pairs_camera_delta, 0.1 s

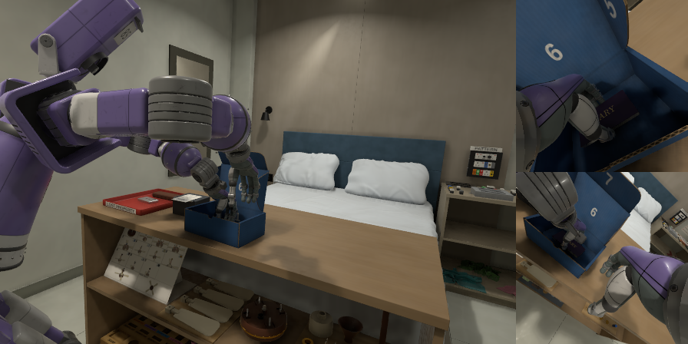R -54 80 845, -9 99 8, 40 -3 92, 68, tips 15 5 125, 21 88 125, 4 88 125, -12 89 122. L -117 181 1067, -6 99 14, -55 9 -83, 53, tips 15 -10 124, 21 -78 125, 4 -78 125, -13 -78 122. Base. Camera 1192, 6 -99 -15

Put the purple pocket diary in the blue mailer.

R: position x=+0 y=+0 z=+0 grip=+1 thumb thumb_x=+0 thumb_y=+0 thumb_z=+0 index index_x=+0 index_y=+0 index_z=+0 middle middle_x=+0 middle_y=+0 middle_z=+0 ring ring_x=+0 ring_y=+0 ring_z=-1 | L: position x=-1 y=+20 z=+6 rotation rx=+0.3 ry=+0.2 rz=-0.4 grip=-15 thumb thumb_x=+0 thumb_y=-19 thumb_z=-2 index index_x=+0 index_y=+10 index_z=-1 middle middle_x=+0 middle_y=+5 middle_z=-1 ring ring_x=+0 ring_y=+2 ring_z=+0 | base forward=+0 left=+0 turn_left=+0.0
